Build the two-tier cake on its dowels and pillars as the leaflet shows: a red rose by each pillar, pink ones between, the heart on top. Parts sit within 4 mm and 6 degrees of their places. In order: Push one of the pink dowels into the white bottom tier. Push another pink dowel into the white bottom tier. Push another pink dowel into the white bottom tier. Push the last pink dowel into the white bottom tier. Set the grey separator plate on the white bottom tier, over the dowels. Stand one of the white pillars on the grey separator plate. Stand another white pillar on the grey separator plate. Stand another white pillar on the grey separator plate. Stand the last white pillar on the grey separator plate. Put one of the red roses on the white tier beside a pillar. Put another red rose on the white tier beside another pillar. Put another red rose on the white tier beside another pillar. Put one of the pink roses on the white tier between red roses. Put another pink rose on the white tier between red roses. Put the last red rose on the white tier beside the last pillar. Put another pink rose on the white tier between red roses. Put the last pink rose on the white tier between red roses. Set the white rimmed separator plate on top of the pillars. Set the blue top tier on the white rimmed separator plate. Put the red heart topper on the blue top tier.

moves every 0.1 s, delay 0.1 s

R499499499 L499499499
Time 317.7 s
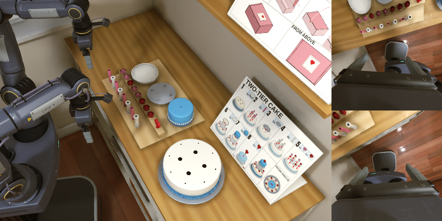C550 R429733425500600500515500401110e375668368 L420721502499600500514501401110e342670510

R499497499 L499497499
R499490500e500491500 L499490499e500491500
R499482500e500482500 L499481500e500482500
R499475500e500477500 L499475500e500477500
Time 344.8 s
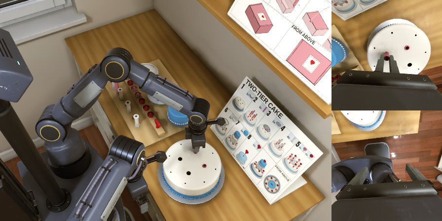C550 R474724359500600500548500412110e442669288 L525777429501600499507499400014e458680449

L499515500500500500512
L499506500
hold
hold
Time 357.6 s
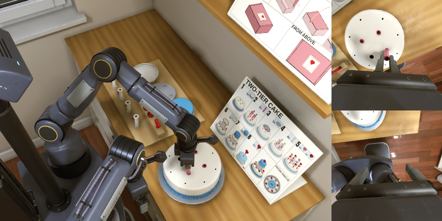C550 R474724359500600500548500412110e442669288 L517767406503600500494500400014e454674442

L501518501500500502500
L500523501
L499527501
L498522501500500500500
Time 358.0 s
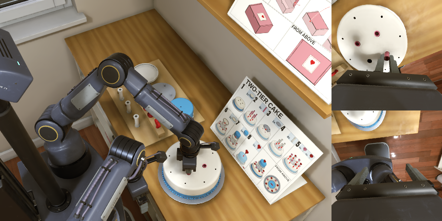C550 R474724359500600500548500412110e442669288 L517777406501600500494500400014e458679441

L498514501500500500512
L498506501
L498502501
hold
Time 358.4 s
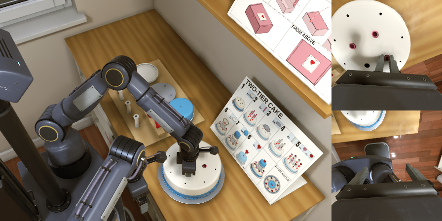C550 R474724359500600500548500412110e442669288 L517781406501600499494499400014e459680441

hold
hold
L499498500
L499492501
L497483503500499500504
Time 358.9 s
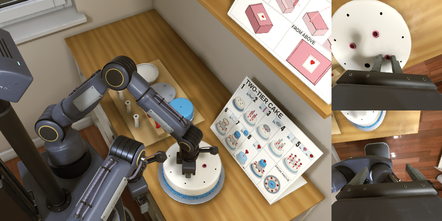C550 R474724359500600500548500412110e442669288 L517781406501600500494500400026e459680441

L491473511500497500500
L484466521500495500500
L477472533500492500500
L472482541500490500500
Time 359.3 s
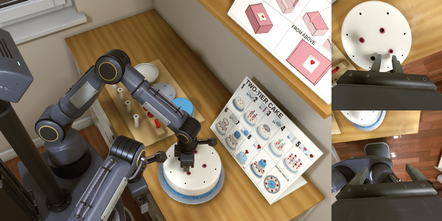C550 R474724359500600500548500412110e442669288 L513770412501600500499500400030e450672446

L469491547500489500500
L468496549500488501500
L469500547500488501500e470489524
L468500547500488501500
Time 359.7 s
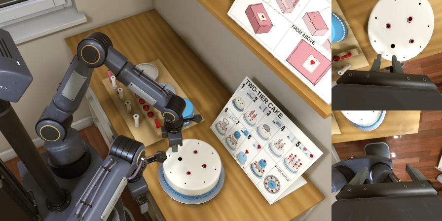C550 R474724359500600500548500412110e442669288 L502766429501600500513500401030e439666454

L468500547500489500500
L468500547500489500500
L468501548501488500500
L469500546501488501500
